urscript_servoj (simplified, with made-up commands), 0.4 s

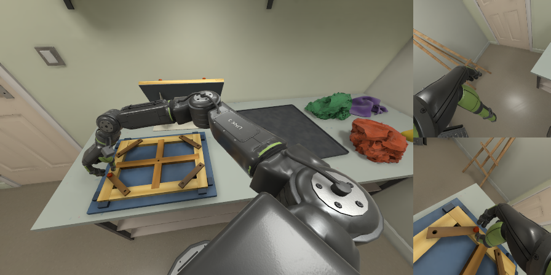R joints 88 11 -98 67 106 -47 -25, 547 75 85, 0 -1 -100, 26 96 -1, 20, tips 14 29 125, 24 64 125, 7 64 126, -10 40 66, -22 39 60. L joints 35 114 10 113 99 -100 52, 299 451 420, 0 -1 -100, -82 -57 0, 96, tips 15 12 123, 21 -106 124, 4 -106 125, -13 -107 122, -28 -104 102. Torso joints 380. Base. Head -38 45. Camera 86 -47 551, 55 -44 -71, -62 -78 0
right: servoj([1.5328, 0.1957, -1.7037, 1.1761, 1.8508, -0.8261, -0.4390])
right: rq_move(203)
right: set_thumb([0.014, 0.029, 0.125])
right: set_index([0.024, 0.064, 0.125])
right: set_middle([0.007, 0.064, 0.126])
right: set_ring([-0.010, 0.040, 0.066])
right: set_little([-0.022, 0.039, 0.060])
left: servoj([0.6074, 1.9901, 0.1733, 1.9737, 1.7234, -1.7480, 0.9153])
left: rq_move(0)
left: set_thumb([0.015, 0.012, 0.123])
left: set_index([0.021, -0.106, 0.124])
left: set_middle([0.004, -0.106, 0.125])
left: set_ring([-0.013, -0.107, 0.122])
left: set_little([-0.028, -0.104, 0.102])
set_torso([0.380])
set_base([0.000, 0.000, 0.0000])
set_head([-0.6697, 0.7860])

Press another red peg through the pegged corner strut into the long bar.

right: servoj([1.5783, 0.5123, -1.7447, 1.5488, 1.8093, -0.7891, -0.3768])
right: set_thumb([0.015, 0.030, 0.125])
right: set_little([-0.022, 0.039, 0.059])
left: servoj([0.6096, 1.9891, 0.1697, 1.9719, 1.7216, -1.7474, 0.9125])
set_base([0.000, 0.000, 0.0001])
